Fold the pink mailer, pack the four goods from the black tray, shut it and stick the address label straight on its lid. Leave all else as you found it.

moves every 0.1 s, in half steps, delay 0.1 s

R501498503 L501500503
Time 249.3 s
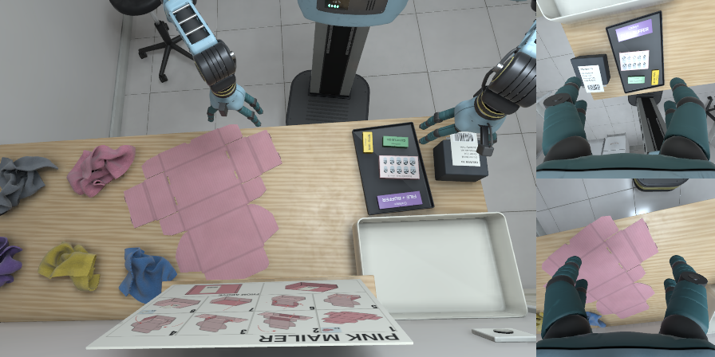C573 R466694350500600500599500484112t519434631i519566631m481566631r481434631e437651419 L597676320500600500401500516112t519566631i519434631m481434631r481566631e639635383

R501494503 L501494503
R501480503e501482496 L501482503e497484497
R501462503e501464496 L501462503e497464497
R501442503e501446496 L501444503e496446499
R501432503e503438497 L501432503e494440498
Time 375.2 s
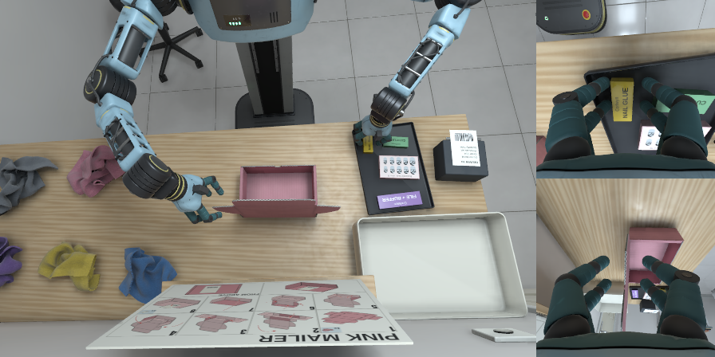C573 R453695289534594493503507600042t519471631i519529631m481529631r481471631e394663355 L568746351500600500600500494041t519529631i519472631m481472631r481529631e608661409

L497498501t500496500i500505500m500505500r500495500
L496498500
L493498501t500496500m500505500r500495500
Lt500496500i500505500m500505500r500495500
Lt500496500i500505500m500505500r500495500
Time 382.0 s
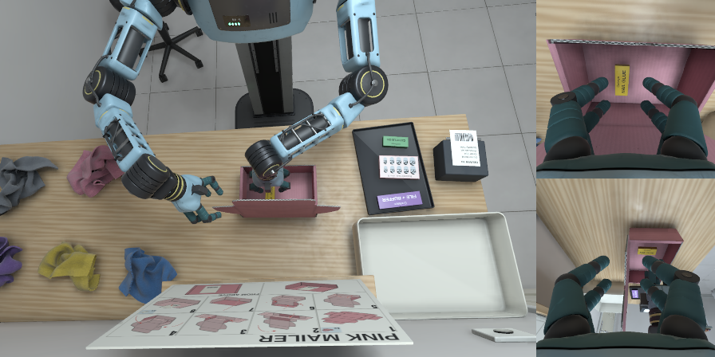C573 R452695289534594493503507600042t519471631i519529631m481529631r481471631e394663355 L491723309500600499600500506044t519530631i519470631m481470631r481530631e555675356

L670488528503436499500
L678498529503434499500
L678502529503432499500
L677504531503432499500
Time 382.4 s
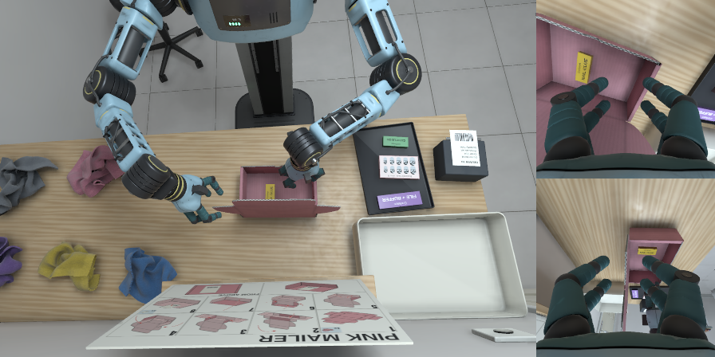C573 R452695288534594493503507600042t519471631i519529631m481529631r481471631e394663355 L518720313500600499592501539044t519530631i519470631m481470631r481530631e576677366

L676504534503432499500
L671508547503432499500e603474598
L666512565501430498500
L657516582501430498500
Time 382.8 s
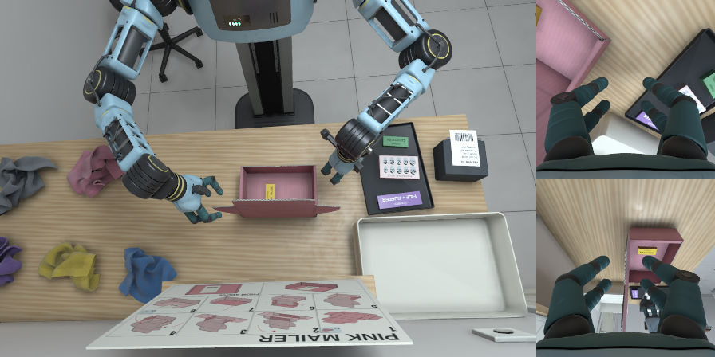C573 R452695288534594493503507600042t519471631i519529631m481529631r481471631e394664355 L546721319499600500571501571044t519530631i519470631m481470631r481530631e594674382

L649518597501432498500
L641522604503434499500
L639524605503434499500
L627536596502440501500
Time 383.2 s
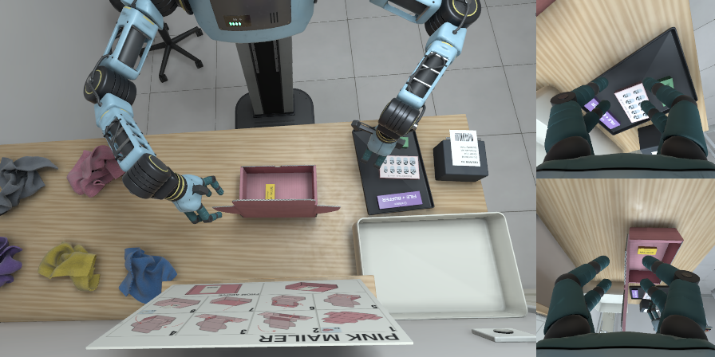C573 R453695289534594493502507600042t519471631i519529631m481529631r481471631e394664355 L567724332500600499543500590044t519530631i519470631m481470631r481530631e605666399

L609556578500452500500
L580572554500466500500
L550576531
L526562515
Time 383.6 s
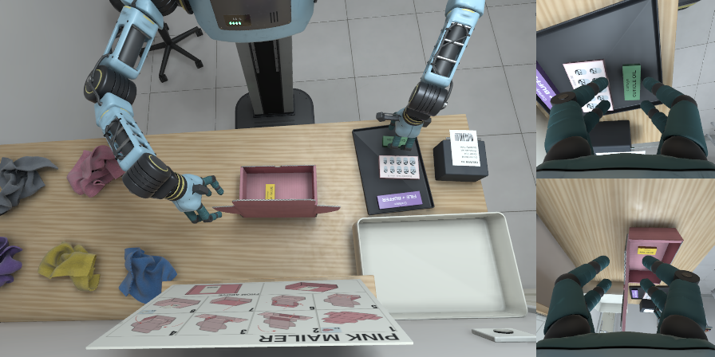C573 R453694289534594493503507600042t519471631i519529631m481529631r481471631e394663355 L587734346500600500513500599044t519530631i519470631m481470631r481530631e609653415

L510536506
L503514503
hold
hold
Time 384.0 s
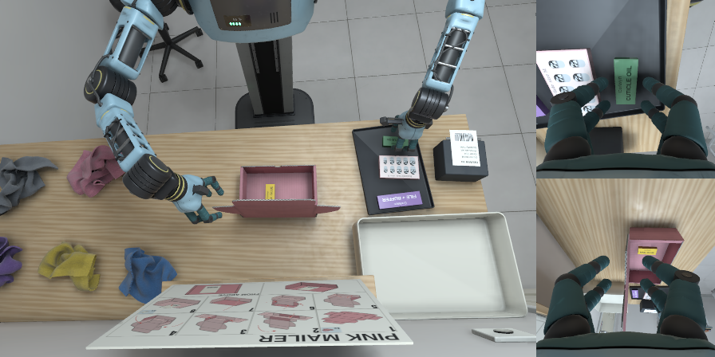C573 R453695288534594493503507600042t519471631i519529631m481529631r481471631e394663355 L590740346500600500511500599044t519530631i519470631m481470631r481530631e609654414

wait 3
L497498501
L496498500
hold
L496498500
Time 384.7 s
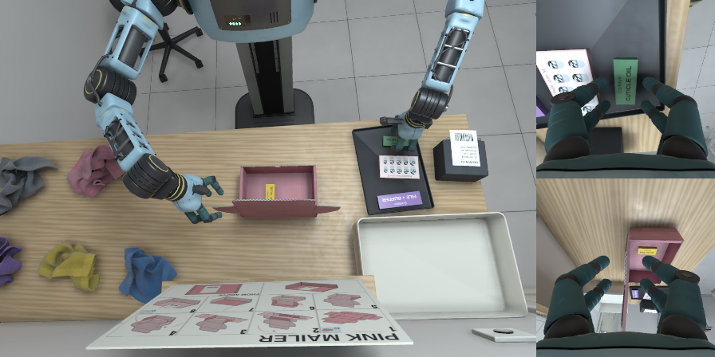C573 R453695289534594493503507600042t519471631i519529631m481529631r481471631e394663355 L589740346500600500512500599044t519530631i519470631m481470631r481530631e609654414

hold
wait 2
L499506504
L498514506
L498528506
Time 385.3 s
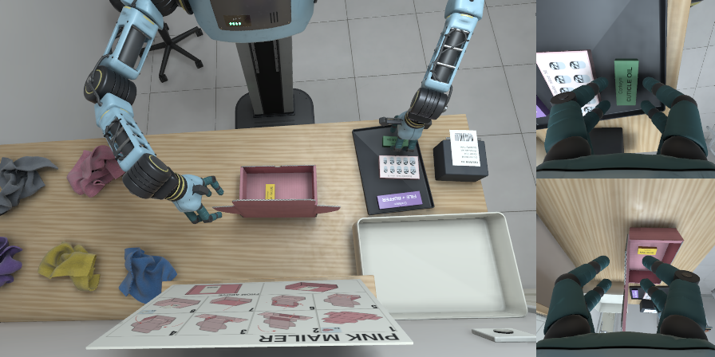C573 R453695289534594493503507600042t519471631i519529631m481529631r481471631e394663355 L589741346500600500512500599044t519530631i519470631m481470631r481530631e609655414

L497536503
L497528503
L497516501
hold
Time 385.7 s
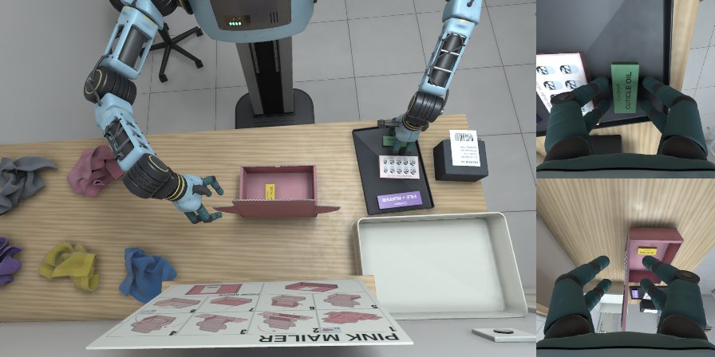C573 R453695289534594493503507600042t519471631i519529631m481529631r481471631e394663355 L589745347500600500512500599044t519530631i519470631m481470631r481530631e609657413

hold
hold
Lt500494500i500505500m500505500r500495500
hold
Lm500505500
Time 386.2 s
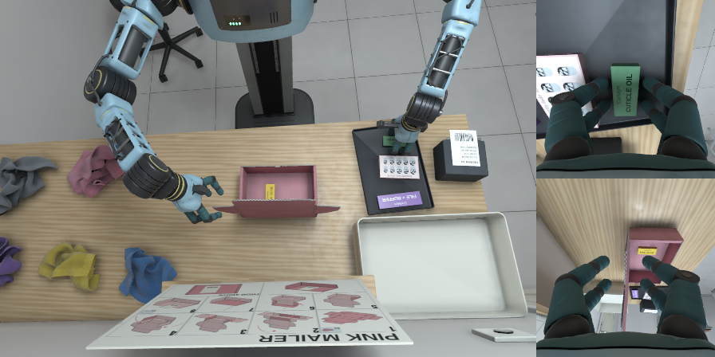C573 R453695289534594493503507600042t519471631i519529631m481529631r481471631e394663355 L589746347500600500512500599043t519529631i519470631m481470631r481530631e609657413

Lt500494500i500505500m500505500r500495500
Lt500494500i500505500m500505500r500495500
Lt500494500m500505500r500495500
Lt500500499i500499500m500499500r500499500
